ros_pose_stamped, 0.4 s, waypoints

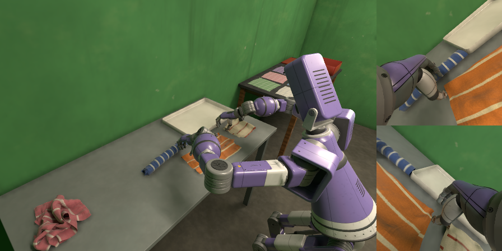R 598 -121 912, 14 2 -99, 97 17 14, 40, tips 15 19 124, 21 74 125, 4 75 125, -13 75 122. L 609 202 916, 13 -1 -99, -98 15 -13, 44, tips 15 -17 124, 21 -77 125, 4 -77 126, -13 -77 121. Base. Camera 18 922 1702, 53 -64 -56, -75 -66 5
right_pose: {position: {x: 0.5981, y: -0.1214, z: 0.9123}, orientation: {x: 0.640, y: 0.765, z: 0.053, w: 0.048}}
right_gripper: {position: 0.0404}
right_thumb: {thumb_x: 0.0145, thumb_y: 0.0191, thumb_z: 0.1240}
right_index: {index_x: 0.0209, index_y: 0.0744, index_z: 0.1249}
right_middle: {middle_x: 0.0037, middle_y: 0.0745, middle_z: 0.1250}
right_ring: {ring_x: -0.0126, ring_y: 0.0749, ring_z: 0.1216}
left_pose: {position: {x: 0.6087, y: 0.2019, z: 0.9163}, orientation: {x: -0.650, y: 0.757, z: -0.049, w: 0.046}}
left_gripper: {position: 0.0441}
left_thumb: {thumb_x: 0.0148, thumb_y: -0.0175, thumb_z: 0.1243}
left_index: {index_x: 0.0214, index_y: -0.0765, index_z: 0.1255}
left_middle: {middle_x: 0.0039, middle_y: -0.0766, middle_z: 0.1256}
left_ring: {ring_x: -0.0129, ring_y: -0.0770, ring_z: 0.1214}
base: {forward: 0.0000, left: 0.0000, turn_left: 0.000}

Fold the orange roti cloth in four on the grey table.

right_pose: {position: {x: 0.5609, y: -0.1403, z: 0.9267}, orientation: {x: 0.556, y: 0.830, z: 0.038, w: 0.031}}
right_gripper: {position: 0.0421}
right_thumb: {thumb_x: 0.0145, thumb_y: 0.0181, thumb_z: 0.1240}
right_index: {index_x: 0.0209, index_y: 0.0756, index_z: 0.1249}
right_middle: {middle_x: 0.0037, middle_y: 0.0751, middle_z: 0.1250}
right_ring: {ring_x: -0.0126, ring_y: 0.0759, ring_z: 0.1216}
left_pose: {position: {x: 0.5890, y: 0.2065, z: 0.9339}, orientation: {x: -0.575, y: 0.816, z: -0.043, w: 0.030}}
left_gripper: {position: 0.0522}
left_thumb: {thumb_x: 0.0147, thumb_y: -0.0135, thumb_z: 0.1243}
left_index: {index_x: 0.0214, index_y: -0.0814, index_z: 0.1255}
left_middle: {middle_x: 0.0039, middle_y: -0.0817, middle_z: 0.1256}
left_ring: {ring_x: -0.0129, ring_y: -0.0820, ring_z: 0.1214}
base: {forward: 0.0000, left: 0.0002, turn_left: 0.000}
